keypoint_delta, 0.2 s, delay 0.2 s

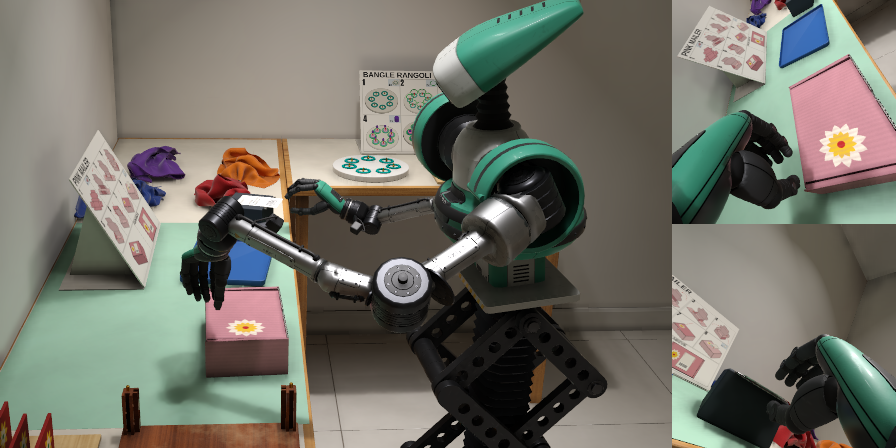R -93 808 2336, -93 33 17, -32 -94 7, 26, tips 15 26 125, 21 67 126, 4 67 126, -13 68 121, -28 70 109. L -203 731 1558, 0 100 0, 38 0 -92, 22, tips 15 -28 124, 21 -65 125, 4 -65 125, -12 -66 122, -27 -68 109. Base. Camera 1688, 1 35 94, 100 -3 0

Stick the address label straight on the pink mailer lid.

R461503504495484502506516500t500508500i500490500m500490500r500492500l500492500 L499500500502501496499501504t500501500i500500500r500500499l500501500 B500500500
